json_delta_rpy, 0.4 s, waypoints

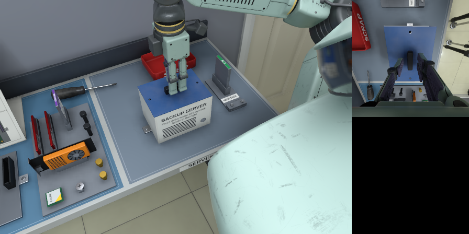R 574 59 150, -1 0 -100, -100 0 1, 34. Camera 104 249 611, 60 -24 -77, -42 -91 -4

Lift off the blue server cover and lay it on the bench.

{"arm": {"position": {"x": 0.4, "y": 0.4, "z": -12.5}, "rotation": {"roll": 0.3, "pitch": -0.1, "yaw": 0.2}}}
